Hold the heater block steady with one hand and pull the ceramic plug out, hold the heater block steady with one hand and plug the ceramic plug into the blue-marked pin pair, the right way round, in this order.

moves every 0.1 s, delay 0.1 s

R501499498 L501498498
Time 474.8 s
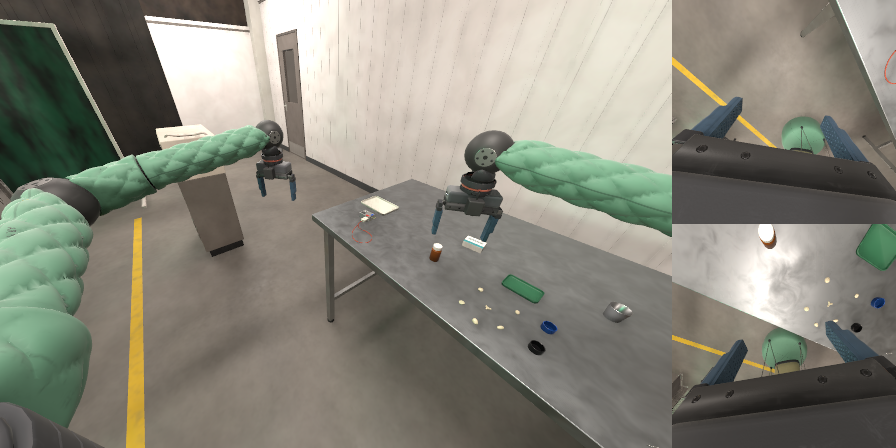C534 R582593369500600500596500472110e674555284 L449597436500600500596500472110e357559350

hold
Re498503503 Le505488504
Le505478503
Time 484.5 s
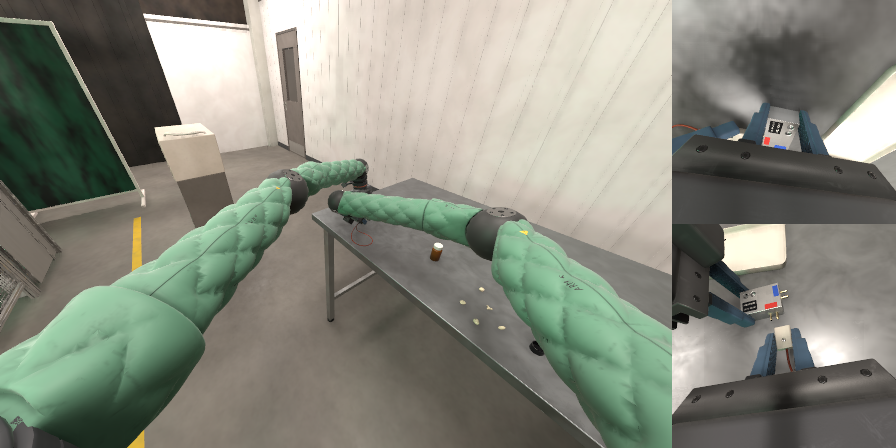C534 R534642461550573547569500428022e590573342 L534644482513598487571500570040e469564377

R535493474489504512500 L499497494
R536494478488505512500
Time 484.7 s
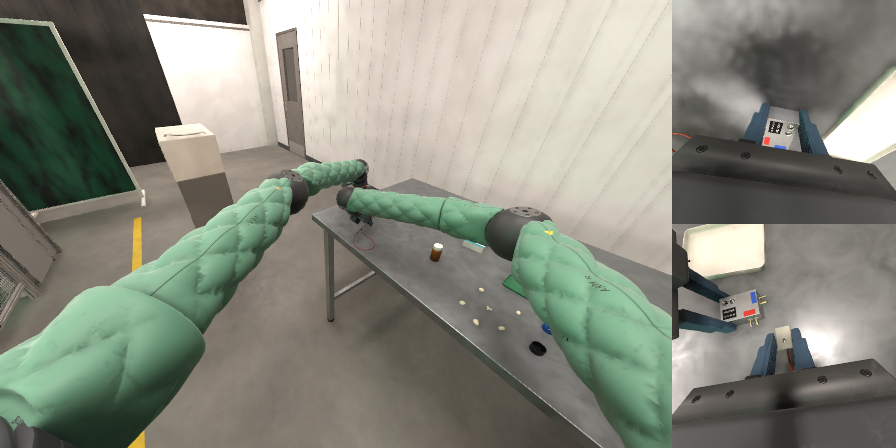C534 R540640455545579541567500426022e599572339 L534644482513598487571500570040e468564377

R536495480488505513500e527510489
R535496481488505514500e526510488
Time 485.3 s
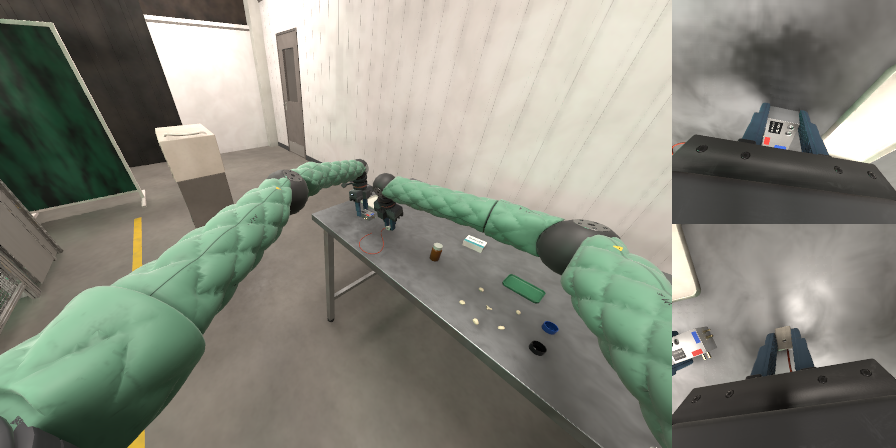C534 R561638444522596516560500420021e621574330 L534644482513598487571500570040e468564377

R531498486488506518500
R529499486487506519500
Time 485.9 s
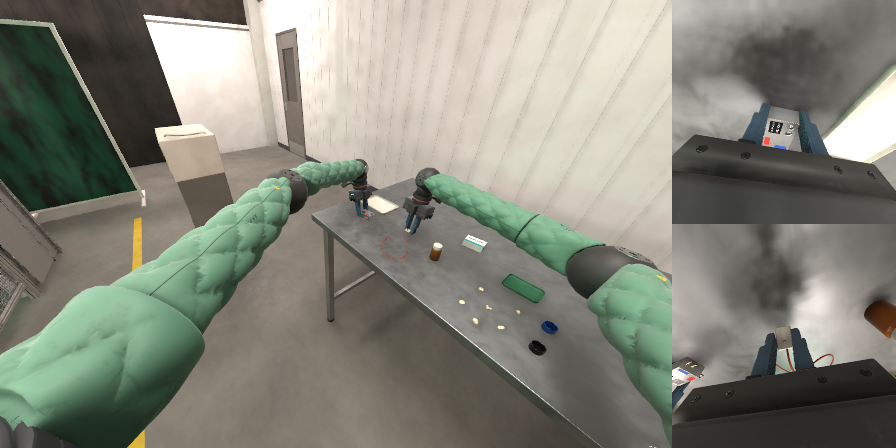C534 R578638436480597489548500412021e633584321 L534644482513598487571500570040e467564377

R514504493486508528500
R507503496489506523500
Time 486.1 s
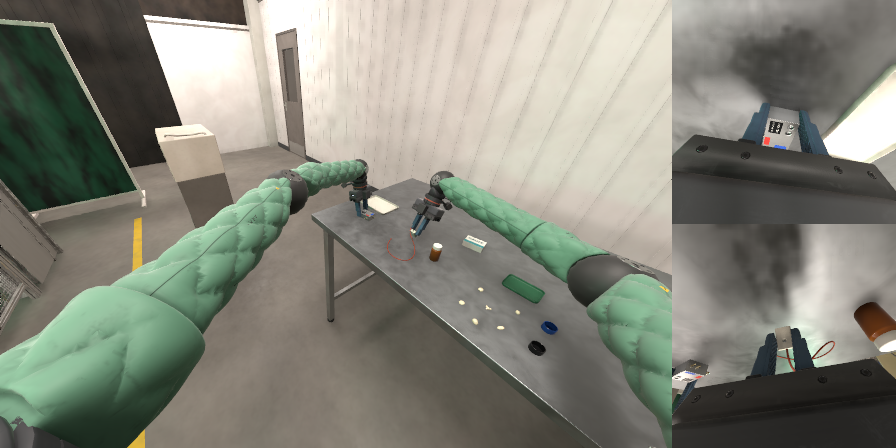C534 R583639434460589481543500410021e634589319 L534644482513598487571500570040e467564377

R502502497492505518500
R499500498496503510500
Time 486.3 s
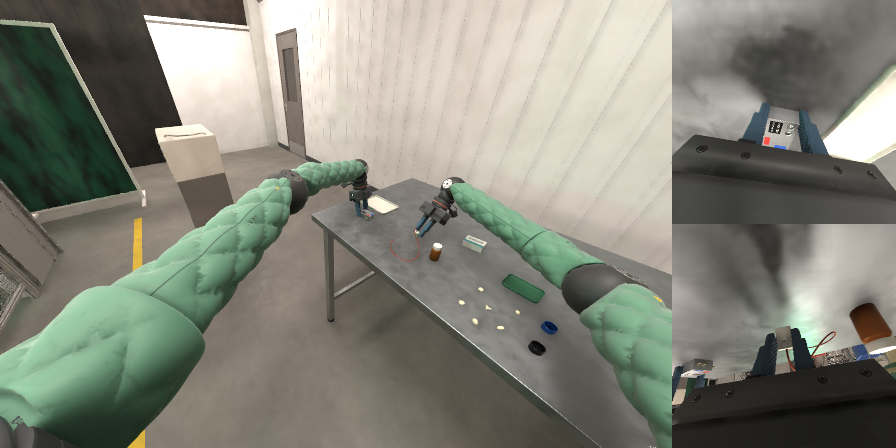C534 R584639433447581477539500408021e632594319 L534644482513598487571500570040e467564377

R499499498498502505500
hold
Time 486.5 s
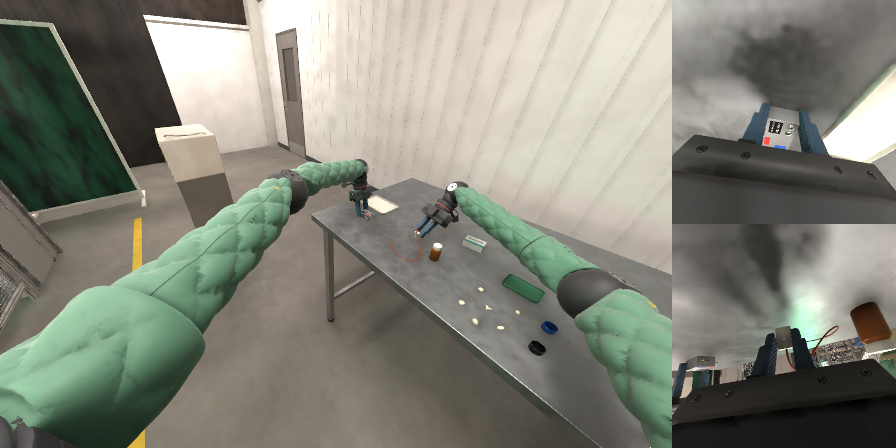C534 R585640433437574475537500407021e632597319 L534644482513598487571500570040e467564377

hold
hold
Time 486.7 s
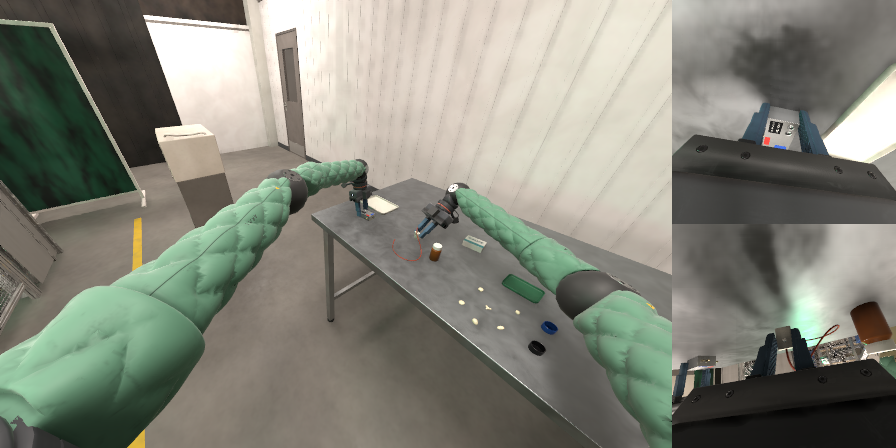C534 R585640433435572475536500407021e632597319 L534644482513598487571500570040e467564377

hold
R492498504500503501500
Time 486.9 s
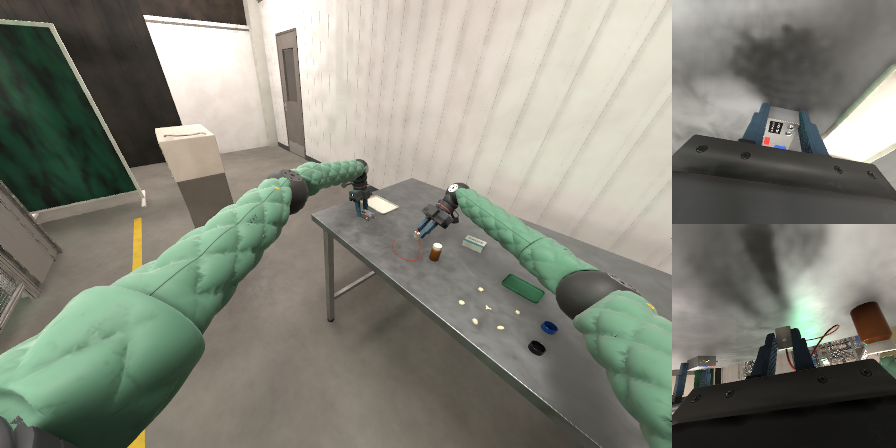C534 R585640433435572475536500407021e632597319 L534644482513598487571500570040e467564377

R484498508500506503500
R478499512499508504500
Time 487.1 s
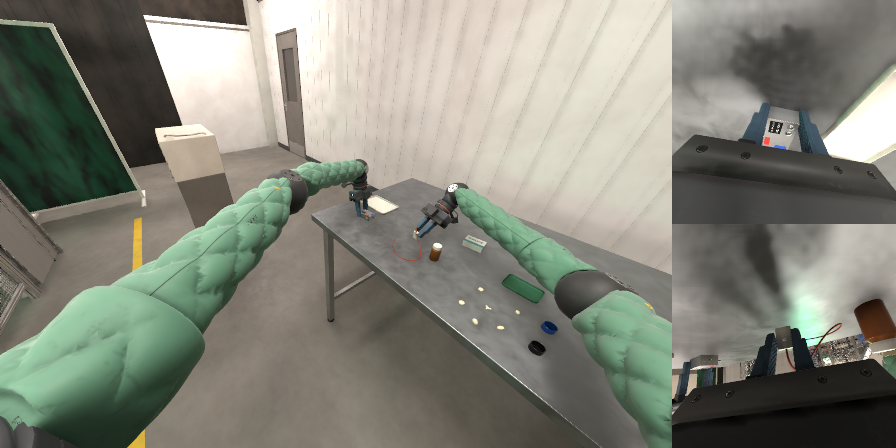C534 R583640434434571477533500406021e631597319 L534644482513598487571500570040e467564377

R477499513499510504500e476503514
R477500512499509503500e477502513
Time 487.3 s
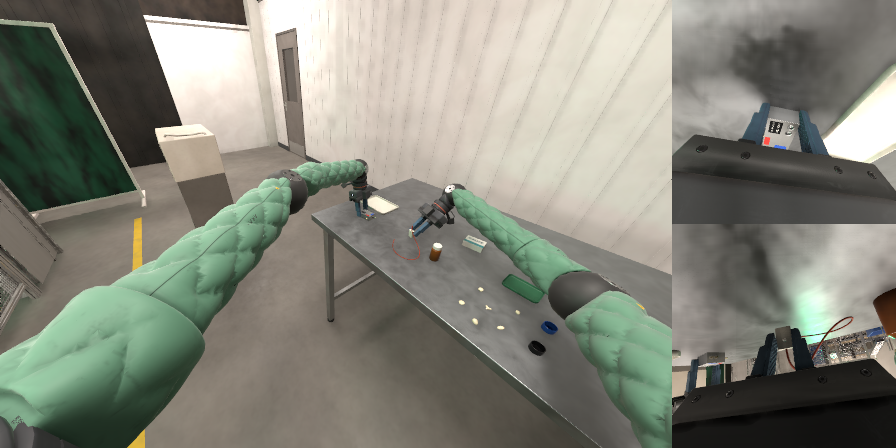C534 R580640436431569479529500404021e629599320 L534644482513598487571500570040e467564377

R481500510500507503500e478502512
R484501508500505502500
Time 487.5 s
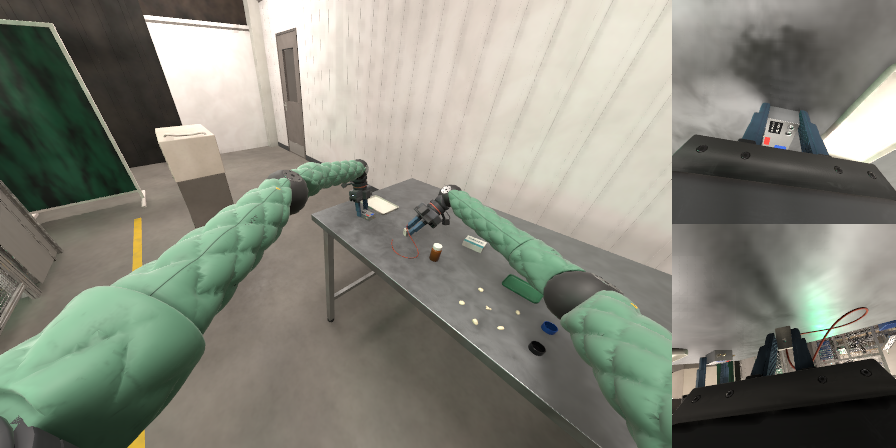C534 R574641440428567484522500402021e628599321 L534644482513598487571500570040e467564377

R487501507500504501500
R491502504
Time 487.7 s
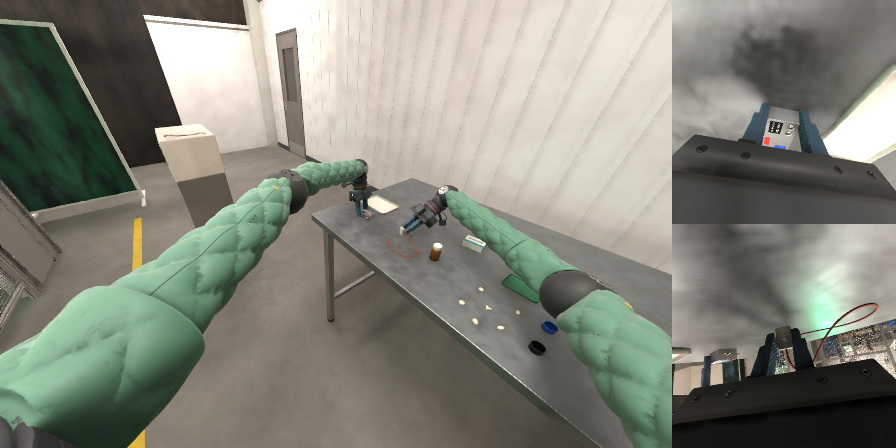C534 R571641442426566486518500402021e626600321 L534644482513598487571500570040e467564377

R495501501
hold
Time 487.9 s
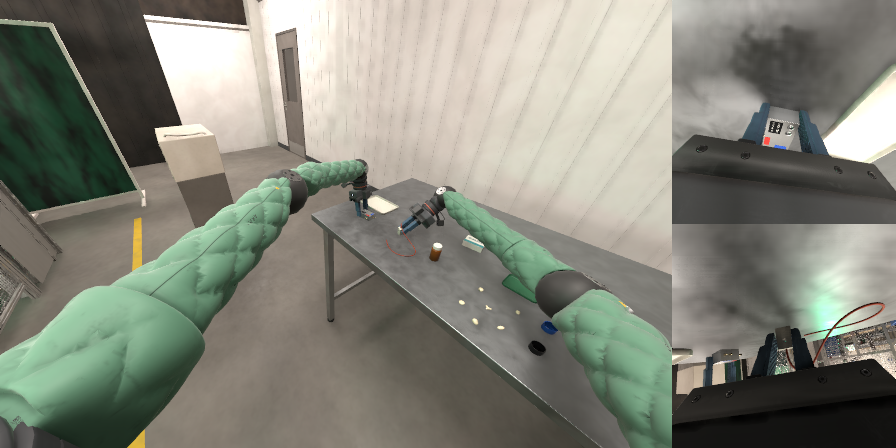C534 R570642443426566487517500402021e625600322 L534644482513598487571500570040e467564377

hold
hold
hold
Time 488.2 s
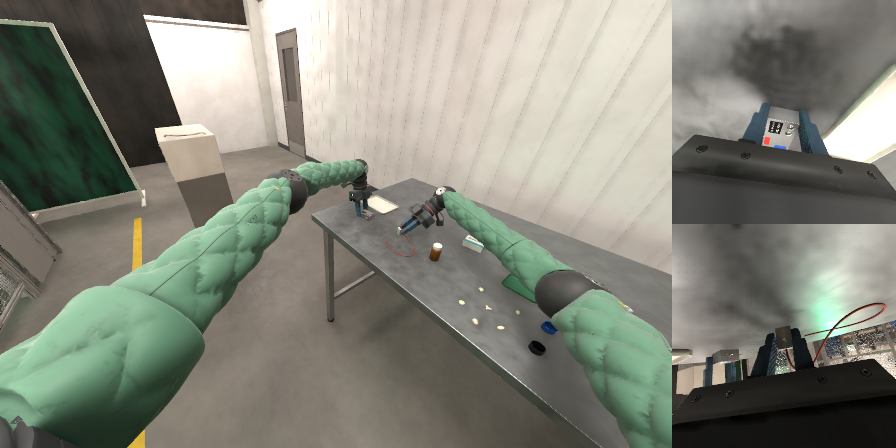C534 R570642443426566487517500402021e624601322 L534644482513598487571500570040e467564377

hold
R498498499
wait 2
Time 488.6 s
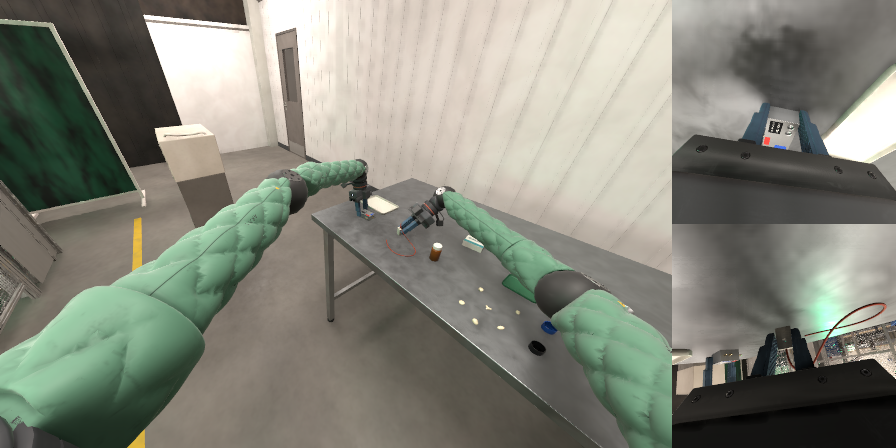C534 R569642443426566487517500402021e624601322 L534644482513598487571500570040e467564377

hold
R500498499500500500510
R500498499500500500507
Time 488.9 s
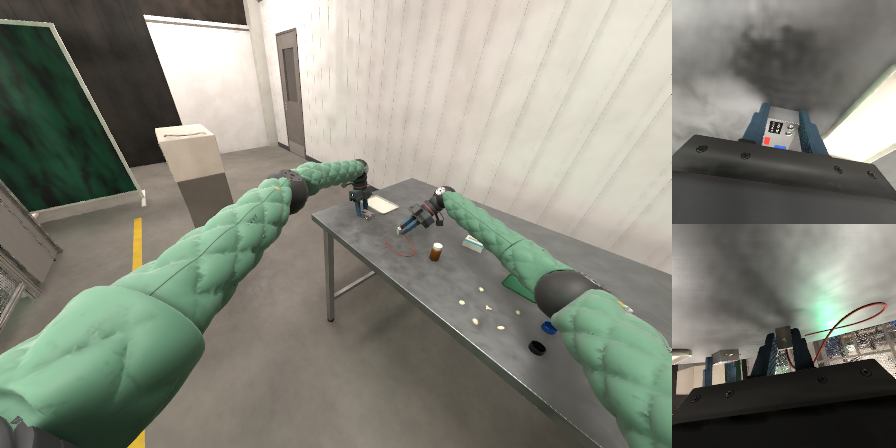C534 R569642443426566487517500402021e624601322 L534644482513598487571500570040e467564377

hold
R499499498
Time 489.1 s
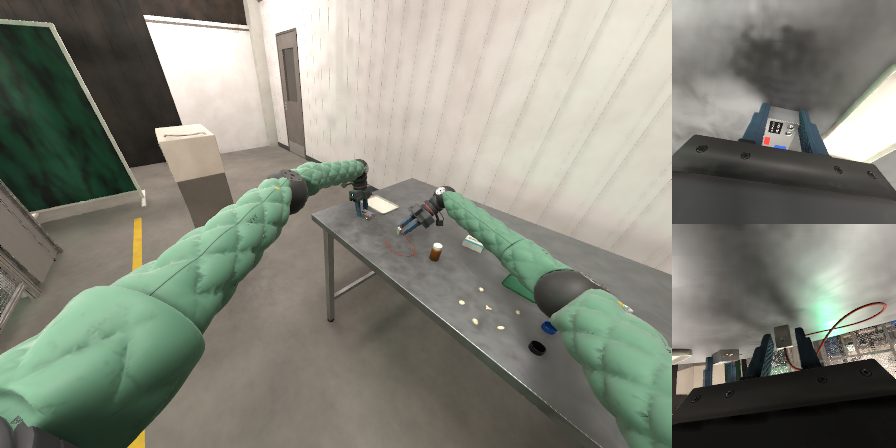C534 R569642443426566487517500402030e624600322 L534644482513598487571500570040e467564377

R500498498
R504494499501500497500
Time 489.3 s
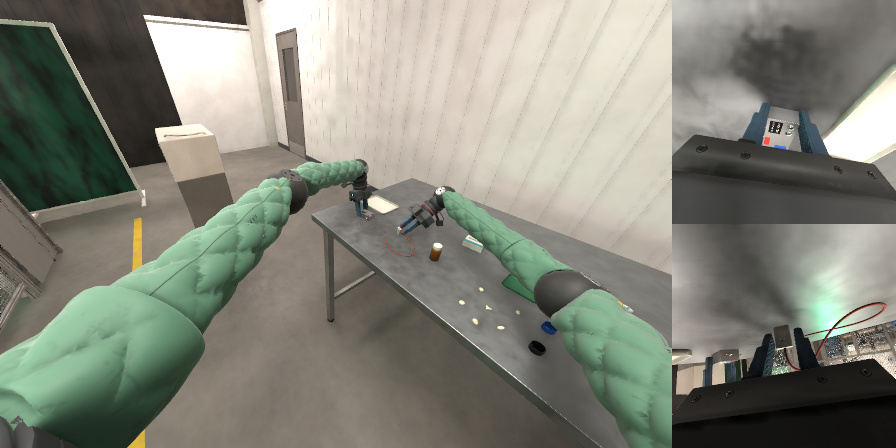C534 R569642443426566487517500402028e624601322 L534644482513598487571500570040e467564377

R509488501502500492500
R515479502503500484500
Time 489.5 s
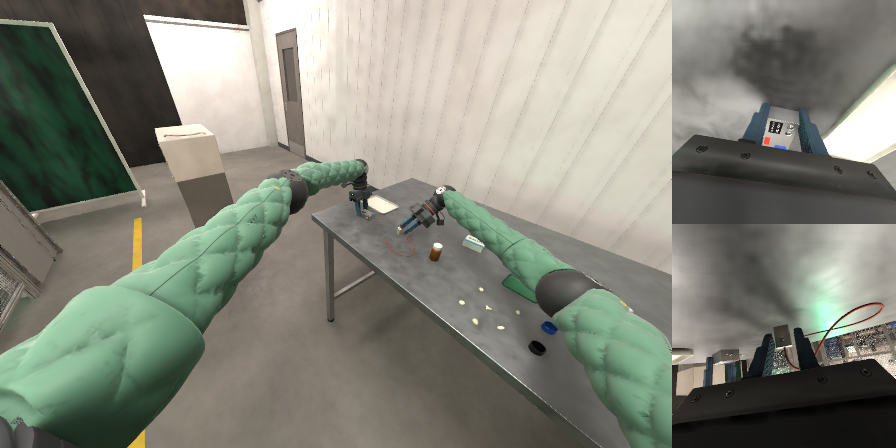C534 R570642443427567487517500402028e625600322 L534644482513598487571500570040e467564377

R517472502505500477500
R512469501506500471500
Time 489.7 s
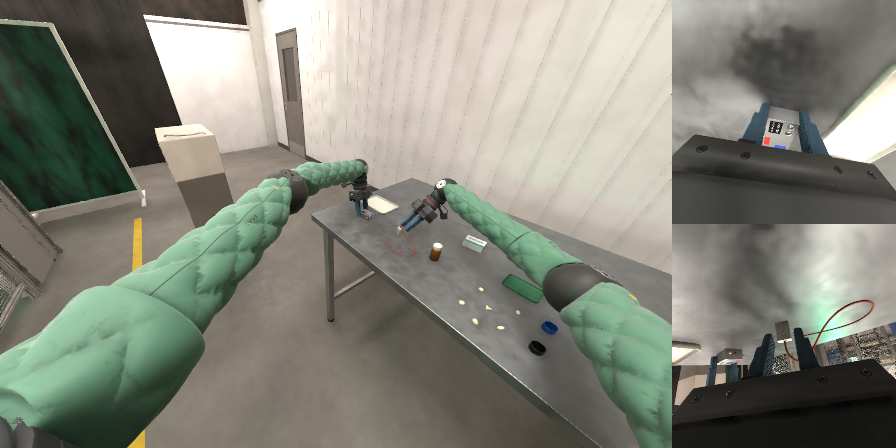C534 R574637443437577489517500402028e627596322 L534644482513598487571500570040e467564377

R504472500506500466500
R491476498506501464500e486457517
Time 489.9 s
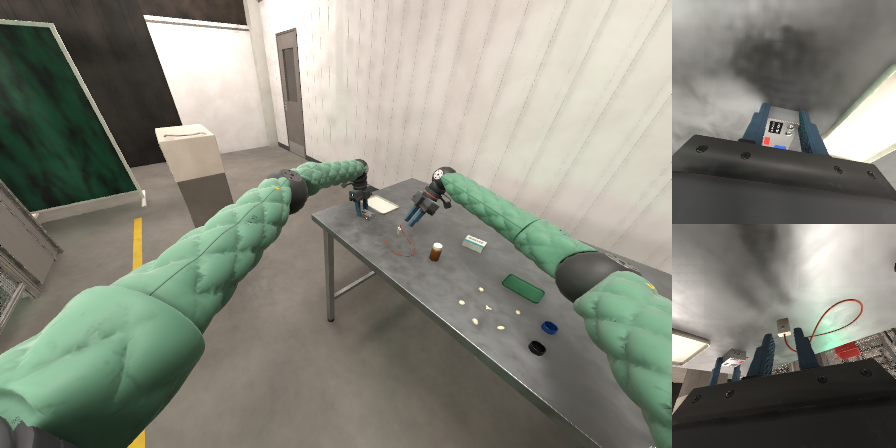C534 R576631444455589493517501402028e630588323 L534644482513598487571500570040e467564377

R482482496506501465500
R476488495507500465500
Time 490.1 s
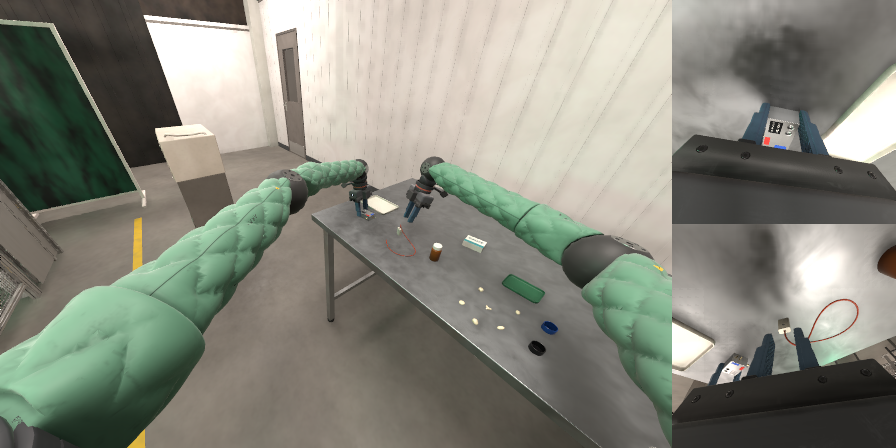C534 R574627444480598497517500401028e630579324 L534644482513598487571500570040e467564377

R473495495506500465500
R472501494506500464500
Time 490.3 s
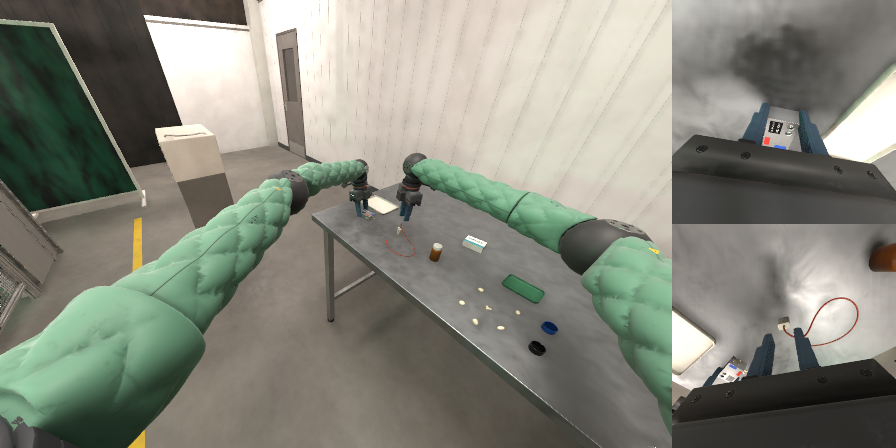C534 R571626443498600500517501401028e627571327 L534644482513598487571500570040e468565377

R475506495506500465500e450485525
R482512495506500465500e448490523 Le530519493
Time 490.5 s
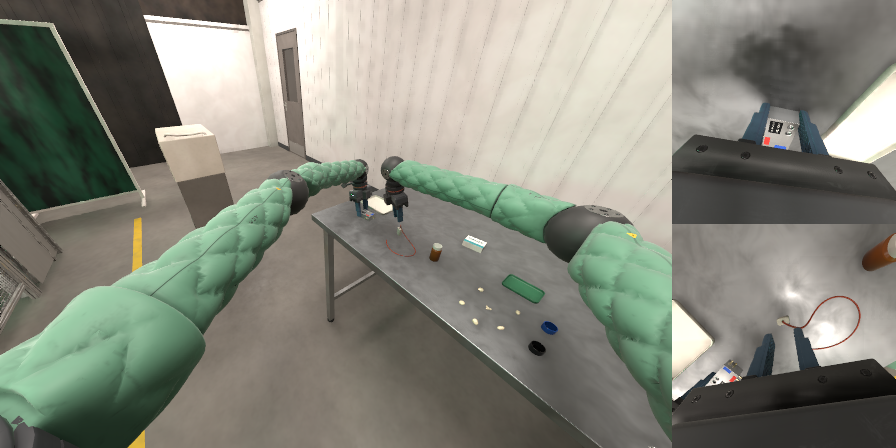C534 R564626442529596505517500401028e620566331 L534644482513598487571500570040e468565377

R488517496506500465500e445497522
R497517498505501471500 L499497495
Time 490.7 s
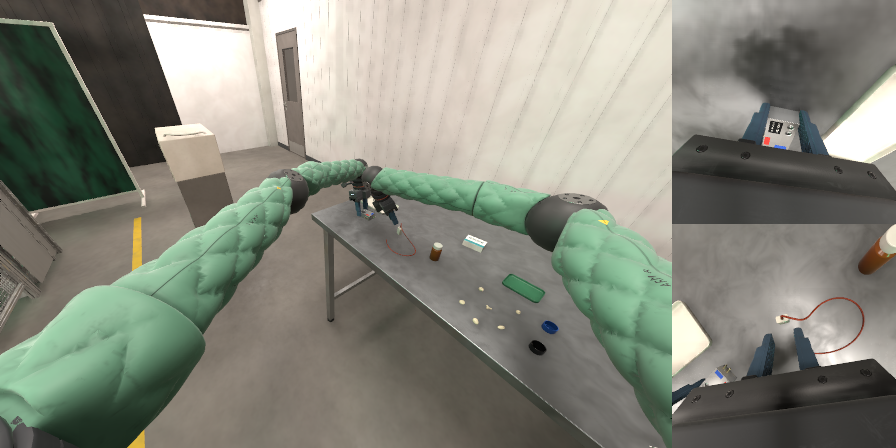C534 R561629441553585509517500401028e612563336 L534645482513598487571500570040e468565377

R503518499504500477500
R506513499503500485500
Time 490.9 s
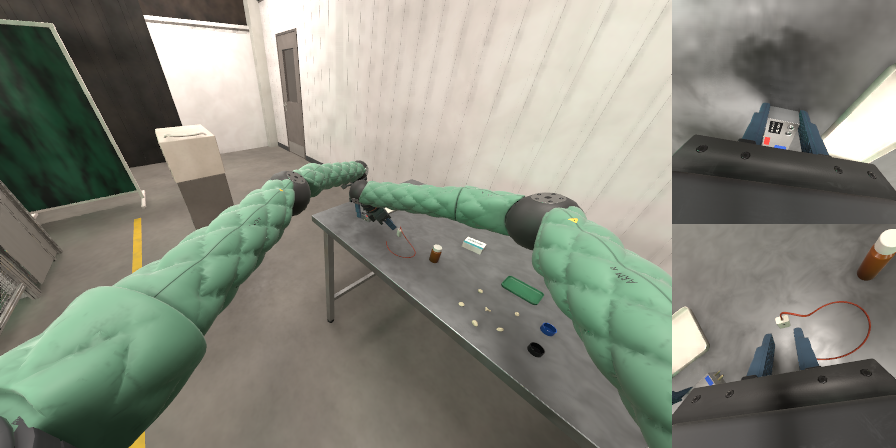C534 R561635441568572512516500401028e604563339 L534646482513598487571500570040e470565377

R505506499502500493500 L499497493
hold
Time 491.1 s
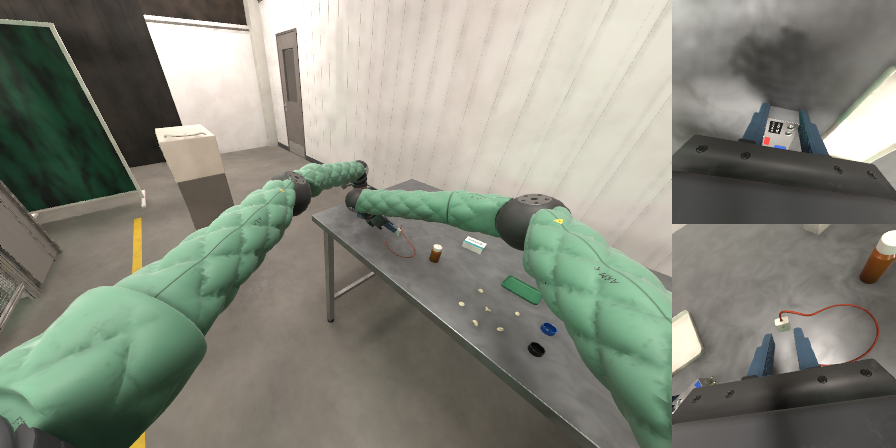C534 R562637441575565513517501401028e600564340 L534646482513598487571500570040e470565377

R501499498500500499500
L498497494
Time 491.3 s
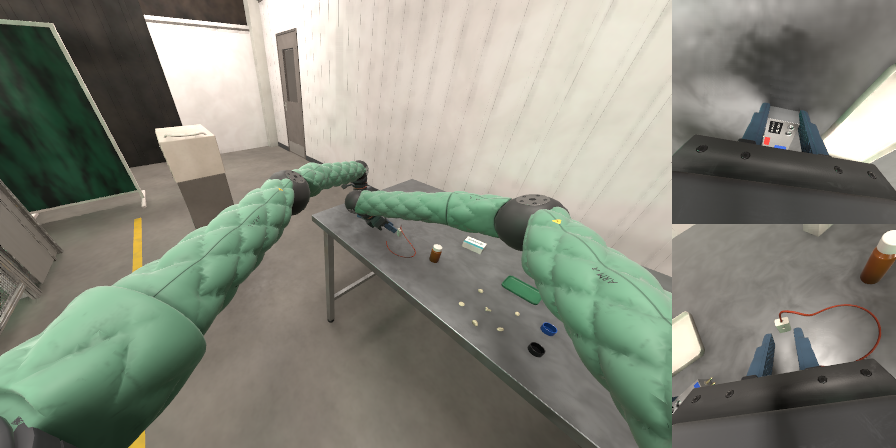C534 R562637441575565513517501401028e599565340 L534646482513598487571500570040e469565377

hold
hold
L498497494
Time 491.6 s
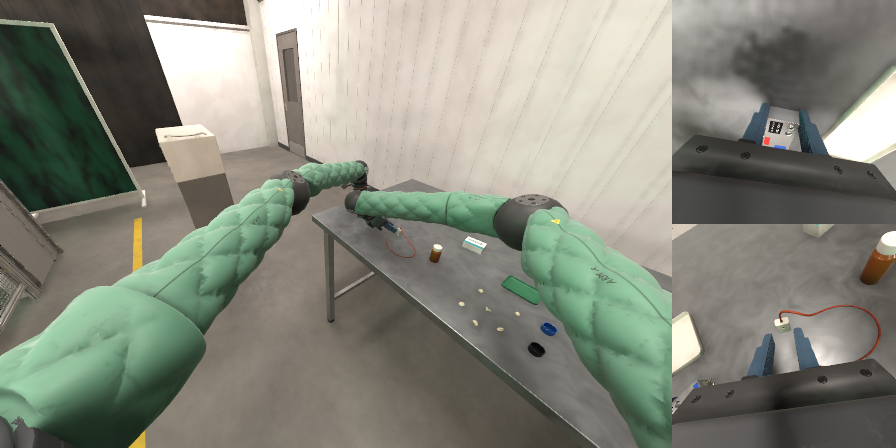C534 R562637441576564513517501401028e599565340 L534646482513598487571500570040e469565377

hold
R502499498
hold
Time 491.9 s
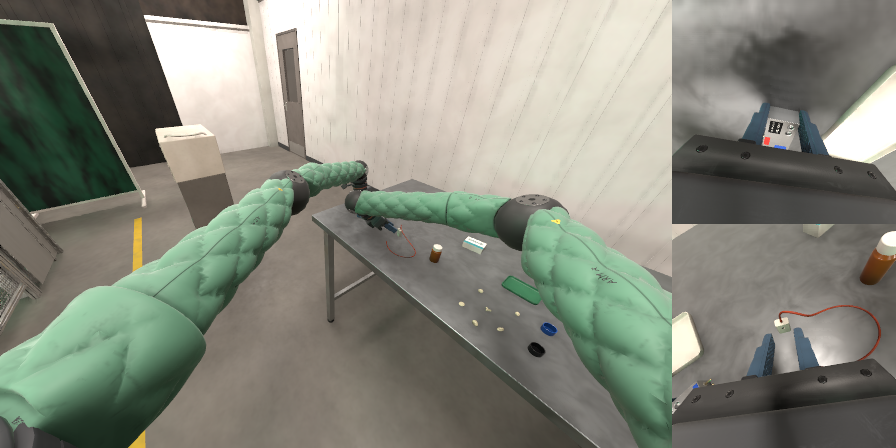C534 R562638441576564513517500401028e599565340 L534646482513598487571500570040e469565377

hold
hold
R505501500499498502500
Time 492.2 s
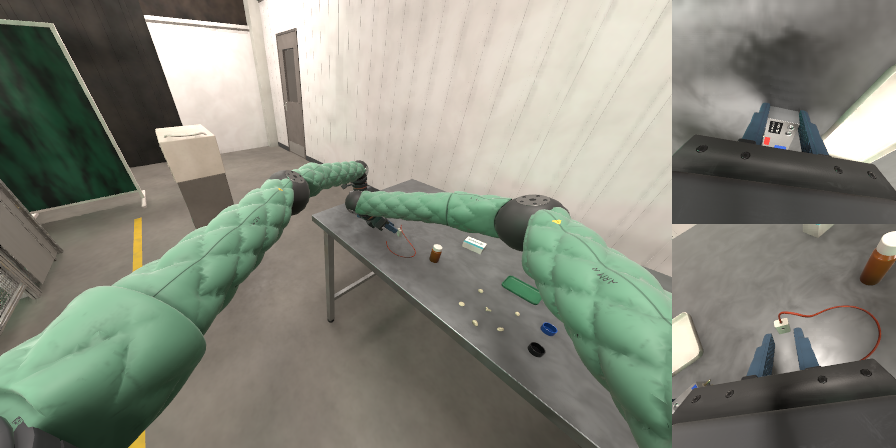C534 R563638441576564513517500401028e599565340 L534646482513598487571500570040e469565377

R510505501499497503500
R515509501499497503500
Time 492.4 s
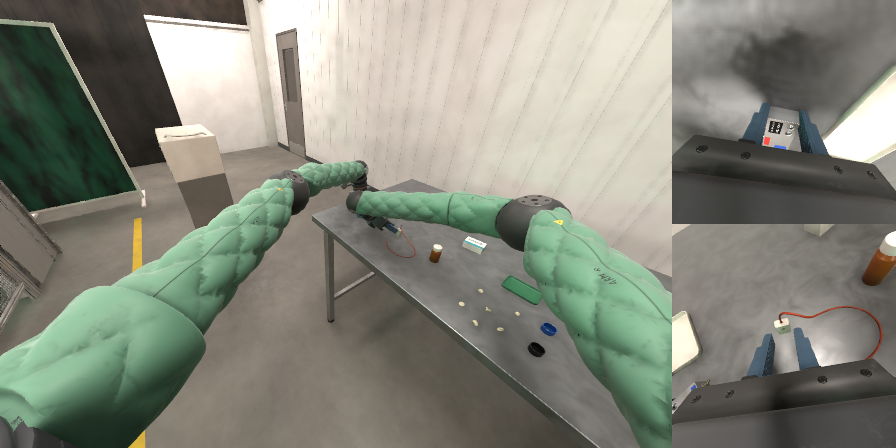C534 R564638442574565514518500402028e600565340 L534646482513598487571500570040e469565377

R515511501500497502500 L499497494
R514509501
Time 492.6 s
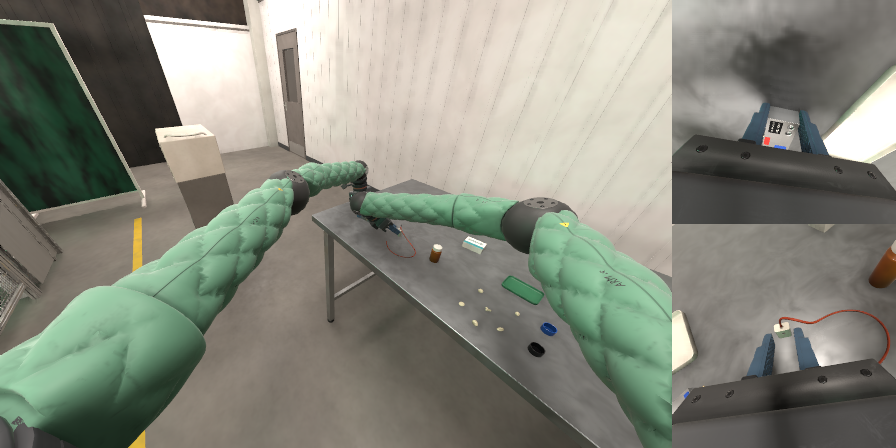C534 R567641442573567515520500402028e603566339 L534646482513598487571500570040e469565377

R510507501
R506504500
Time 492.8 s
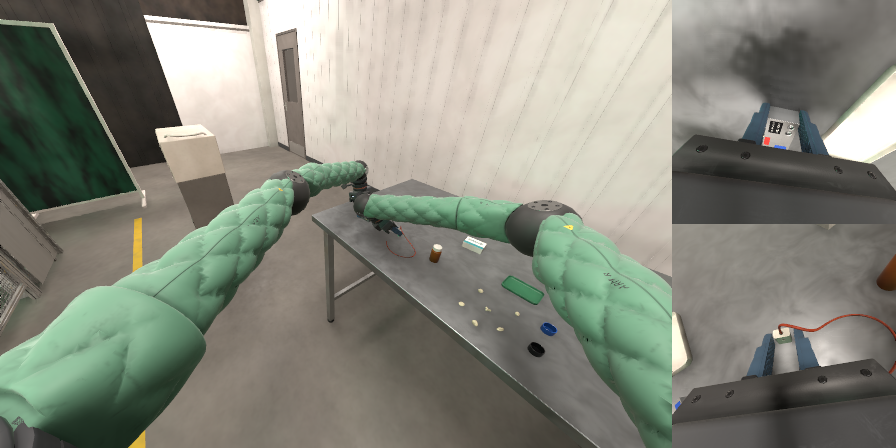C534 R569643443573567516521500402028e605567338 L534646482513598487571500570040e469565377

R503502499
hold
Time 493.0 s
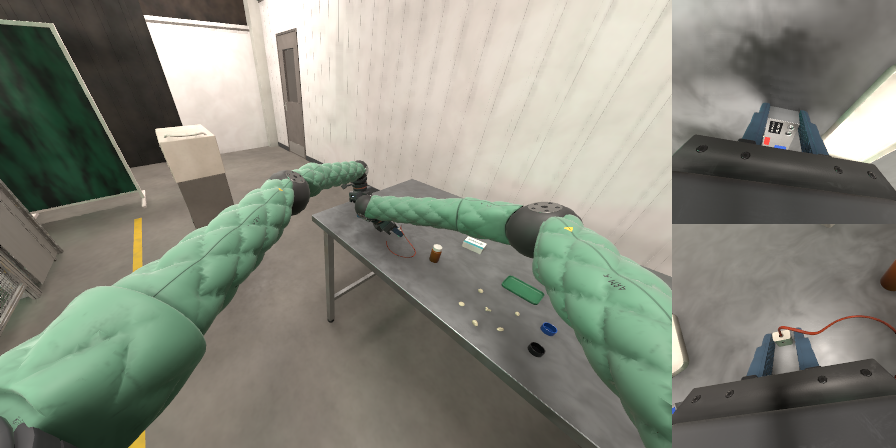C534 R570644443573567516521500402028e605568338 L534646482513598487571500570040e469565377

hold
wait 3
R500498499
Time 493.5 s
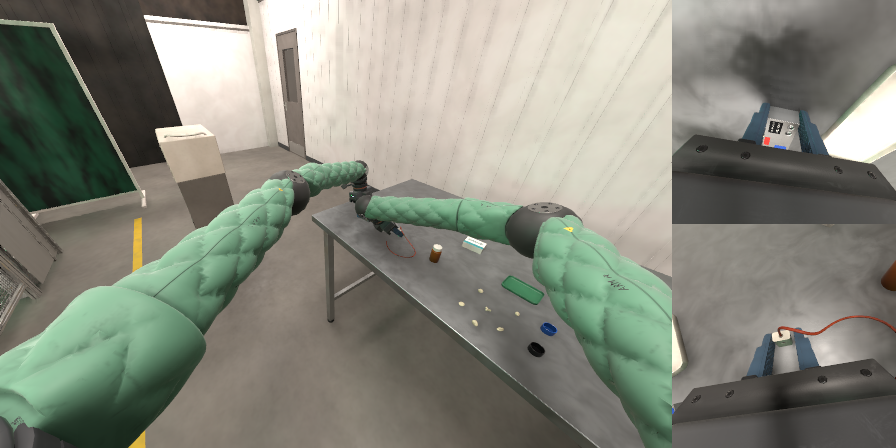C534 R570644443573567516521500402028e605568338 L534646482513598487571500570040e469565377

hold
R500498499
R500498499
hold
R500498499500500500472
hold
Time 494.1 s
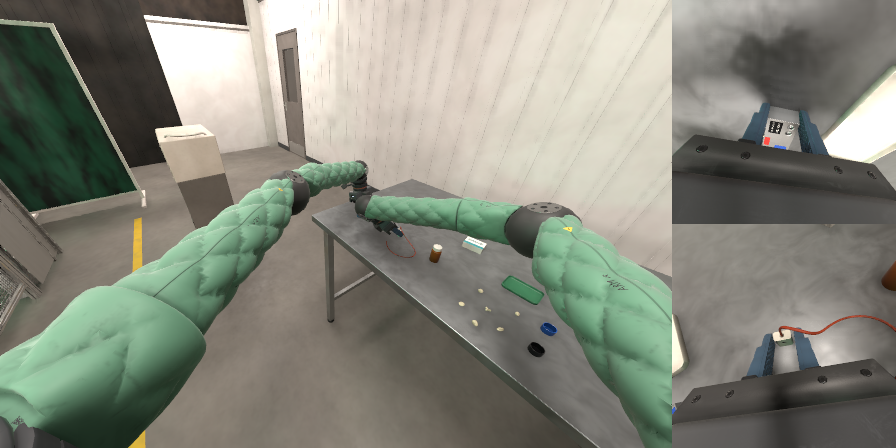C534 R570644443573567516521500402028e605568338 L534646482513598487571500570040e469565377

hold
hold
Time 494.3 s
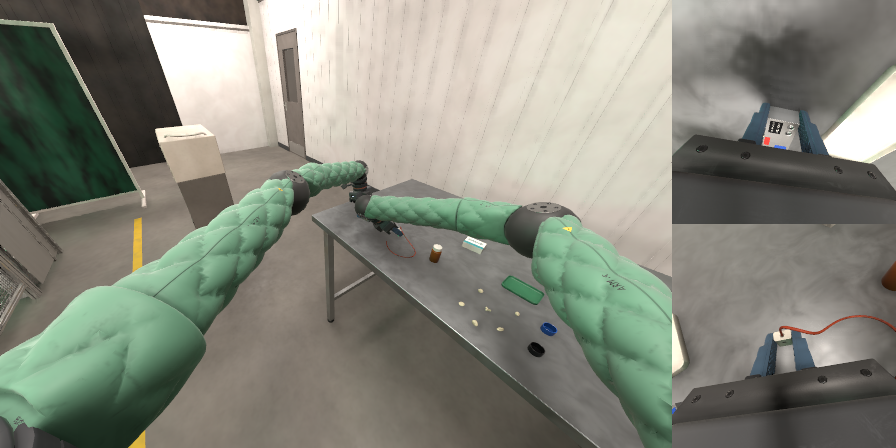C534 R570644443573567516521500402022e605568338 L534646482513598487571500570040e469565377

R501499498500501501500
R501497498499503504500
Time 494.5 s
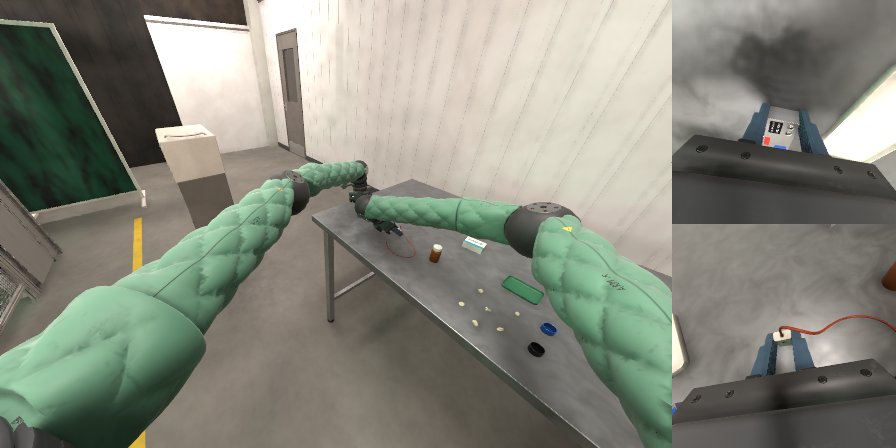C534 R570644443573567516521500402021e605568338 L534646482513598487571500570040e469565377

R500494499498505509500
R500492500498510516500e496509501
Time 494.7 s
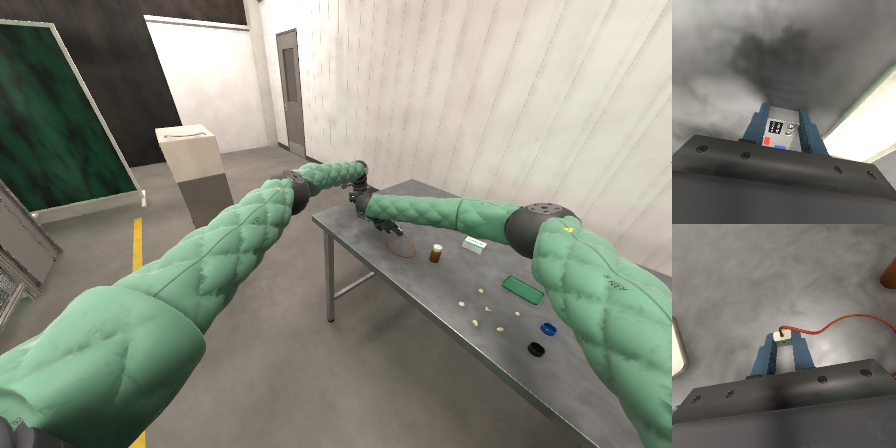C534 R570644443570570513518500402021e605568338 L534646482513598487571500570040e469565377

R500491501498515523500e498512500
R499490502499518527500e501516498
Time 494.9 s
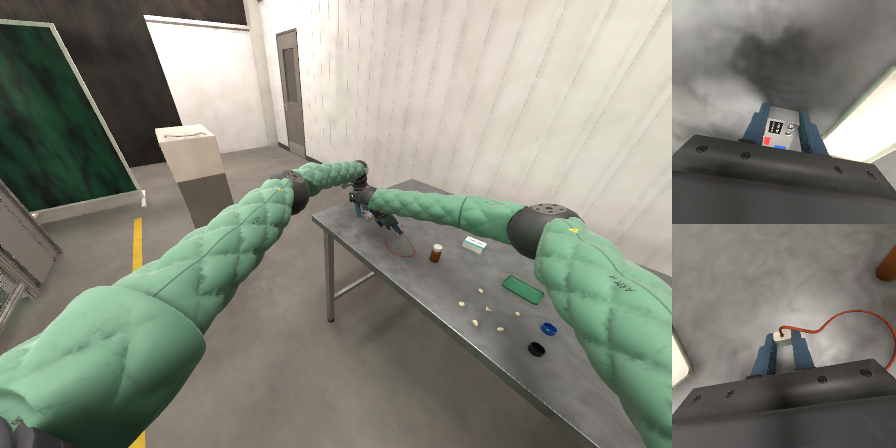C534 R570642444562578506510500401021e606568337 L534645482513598487571500570040e469564377

R498492503500519530500e504520496
R497495504502519531500e507524494
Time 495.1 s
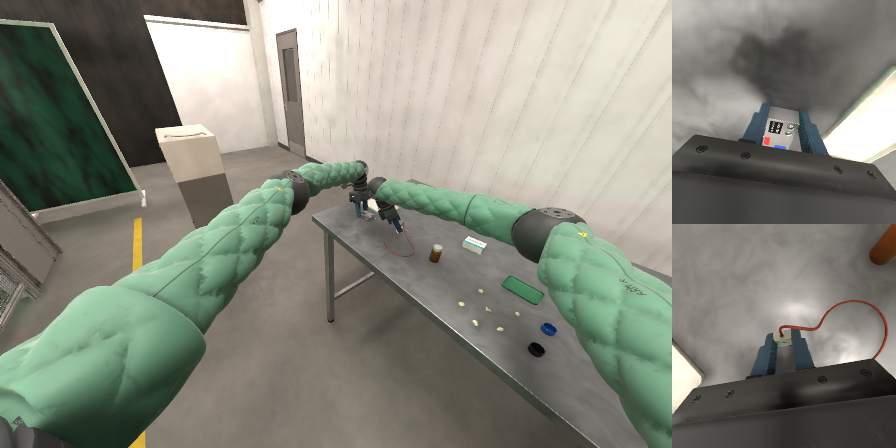C534 R569641444550587501500500400021e608570336 L534646482513598487571500570040e469565377

R497496505504519530500e510524492
R495497505506519529500e512525491
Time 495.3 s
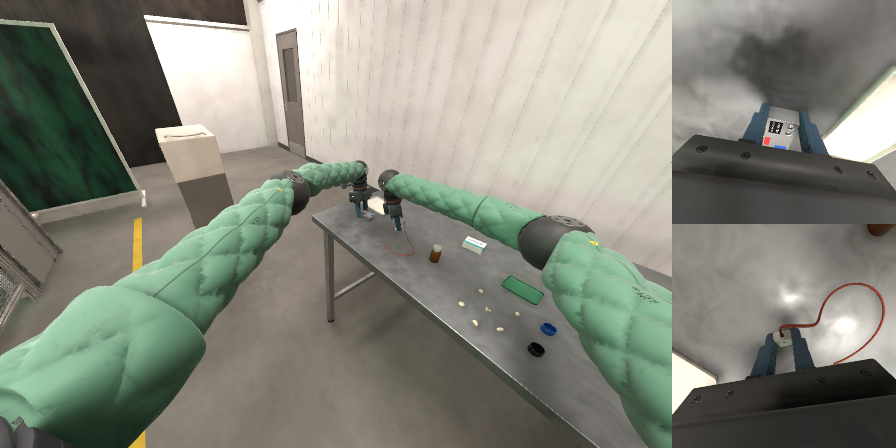C534 R569640446524597496483500401021e612574334 L534646482513598487571500570040e469565377

R494497507509519529500e515527490
R492499509511519529500
